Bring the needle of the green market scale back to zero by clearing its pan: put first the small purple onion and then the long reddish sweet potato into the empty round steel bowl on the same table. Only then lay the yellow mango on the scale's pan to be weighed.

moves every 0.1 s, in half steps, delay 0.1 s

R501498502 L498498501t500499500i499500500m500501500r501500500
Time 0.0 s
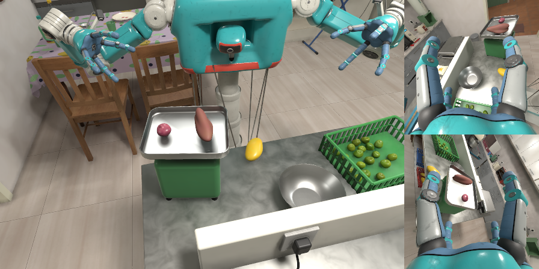C544 R433580417584532456455494411126t500427623i572500623m500572623r428500623e382617489 L595579407425535444434459563126t500573623i573500623m500427623r427500623e658612484

L486498499497502497500t500491500i491500500m500509500r509500500
R498498501 L462500496493506492500t500488500i488500500m500512500r512500500
L437502491489512488500t500489500i489500500m500511500r511500500
L416504489488516484500t500492500i489500500m500511500r511500500
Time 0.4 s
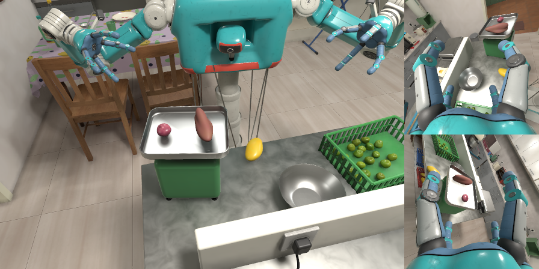C544 R433580417584532456455494411126t500427623i572500623m500572623r428500623e382617489 L587580406424536446435465568110t500562623i562500623m500438623r438500623e657611479

L404504488486516481500t500494500i489500500m500511500r511500500
L400504489484516479500t500495500i489500500m500511500r511500500
L400506489484518479500t500495500i489500500m500511500r511500500
L399506487486518481500t500494500i489500500m500511500r511500500e447488424
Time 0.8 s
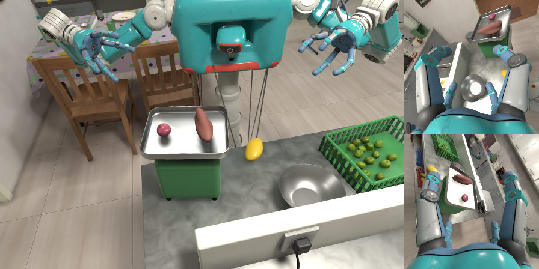C544 R433580417584532456455494411126t500427623i572500623m500572623r428500623e382617489 L566582403424543451441483579091t500555624i550500623m500450623r450500623e649606464

L397504486486518481500t500492500i489500500m500511500r511500500e440488425
L399504487484518479500t500492500i495500500m500505500r505500500e437482430
L400506489483518480500t500491500i495500500m500505500r505500500
L399506490483518480500t500492500
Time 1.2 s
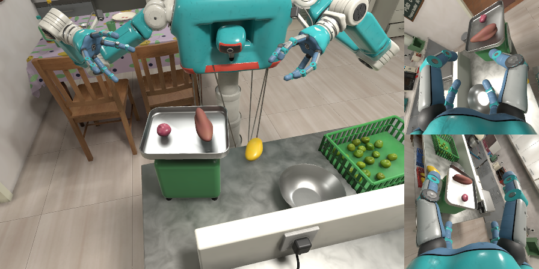C544 R433580417584532456455494411126t500427623i572500623m500572623r428500623e382617489 L543584400424549457451502587073t500545624i541500624m500459624r459500624e635602448

L400506489484516479500t500498500i491500499m500509499r509500499
L399506487486516481500t500485496i475500492m500525492r525500492
L399504487486518481500t500494499i493500499m500507499r507500499
L400504489484518479500t500498500i506500501m500494501r494500501
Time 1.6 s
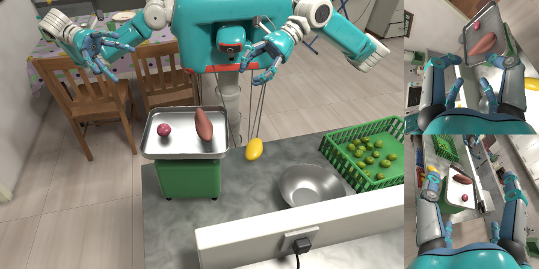C544 R433580417584532456455494411126t500427623i572500623m500572623r428500623e382617489 L521586397427556461464518592045t500534622i524500620m500476620r476500620e618595437

L399506490483518480500e410472467
L399506490484518482500e408472474
L400508489486518481500t500502500e405464479
L402508488484516479500t500501500e406460486
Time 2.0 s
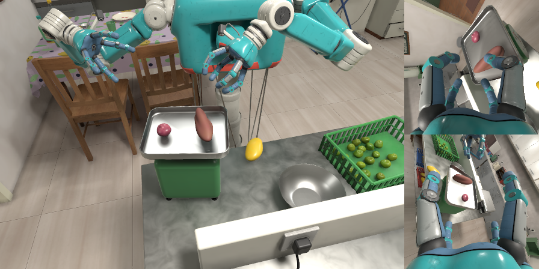C544 R433580417584532456455494411126t500427623i572500623m500572623r428500623e382617489 L499588394431563463481533592062t500538623i537500623m500463623r463500623e597588431

L402516488483516480500e405470495
L407524488484516482500
L424532489488516484500
L445540492490514485500
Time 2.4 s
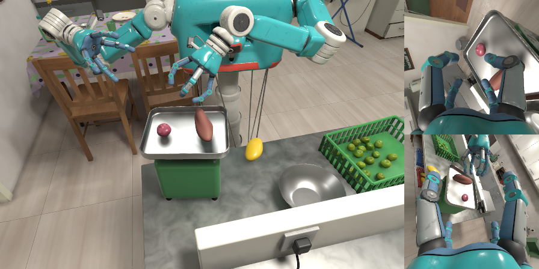C544 R433580417584532456455494411126t500427623i572500623m500572623r428500623e382617489 L479594390436568464499545589063t500538623i538500623m500462623r462500623e577582431

L465540493491510489500
L482534495491508492500
L493522498
L498510501499502498500
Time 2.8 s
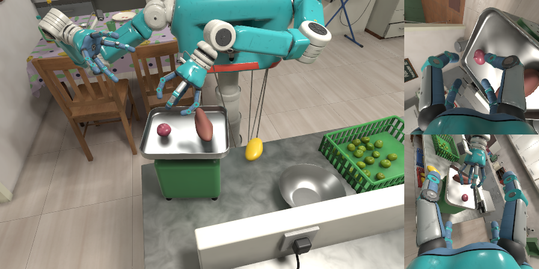C544 R433580417584532456455494411126t500427623i572500623m500572623r428500623e382617489 L474602389439570464507550586063t500538623i538500623m500462623r462500623e572583432

hold
hold
hold
hold
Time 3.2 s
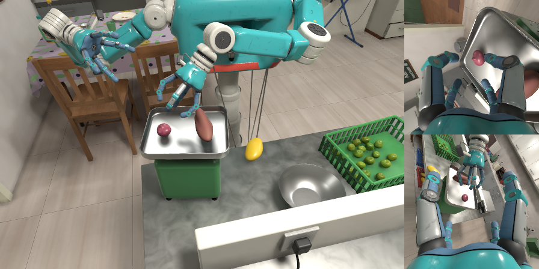C544 R433580417584532456455494411126t500427623i572500623m500572623r428500623e382617489 L474603389439571464508550586063t500538623i538500623m500462623r462500623e572583432

L501496502
L501494502
hold
L500494503
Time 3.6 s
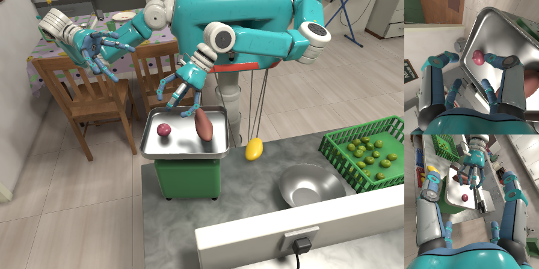C544 R433580417584532456455494411126t500427623i572500623m500572623r428500623e382617489 L474602389439571464508550586063t500538623i538500623m500462623r462500623e572583432

L500496503
hold
L499502498
L489520491
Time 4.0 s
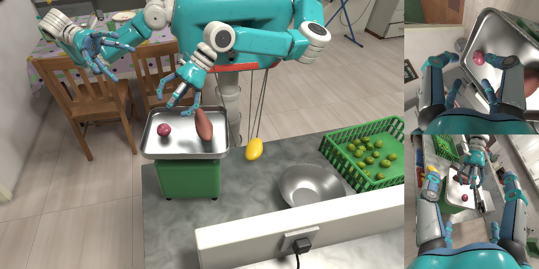C544 R433580417584532456455494411126t500427623i572500623m500572623r428500623e382617489 L474602389439571464507550586063t500538623i538500623m500462623r462500623e572583432

L478538484
L474548480498500501500
L477550483
L485540489
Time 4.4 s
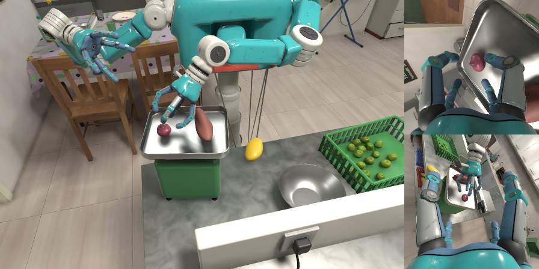C544 R433580417584532456455494411126t500427623i572500623m500572623r428500623e382617489 L469613384438570464507550586063t500538623i538500623m500462623r462500623e566587434

L490526495
L496514498
hold
hold
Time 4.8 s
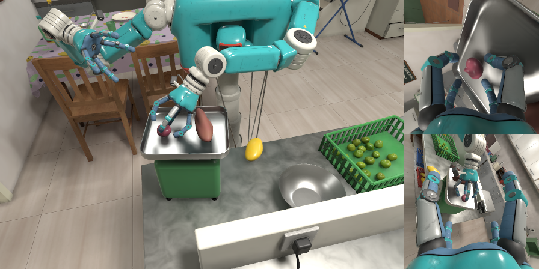C544 R433580417584532456455494411126t500427623i572500623m500572623r428500623e382617489 L468616383438570464507551586062t500537623i538500623m500462623r462500623e564588435

Lr499500500
Lt500502501
hold
hold
